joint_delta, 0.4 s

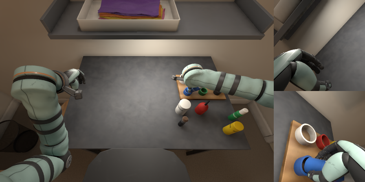R joints 54 56 -68 103 70 -111 135, 484 -289 64, -15 -10 -98, 77 -64 -5, 25, tips 14 20 104, 17 59 105, 2 58 105. L joints 20 8 0 144 70 -154 75, 396 214 220, 7 0 -100, -100 1 -7, 29, tips 13 -19 104, 18 -60 105, 3 -60 105. Torso joints 253. Base. Head 0 52. Camera 126 -1 624, 52 0 -85, 0 -100 0

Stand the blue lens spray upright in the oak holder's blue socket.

R518476490468539456496485t502524492i499483495m501494498 L500500500500500500500501t500500500i500500500m500500500 B500500500
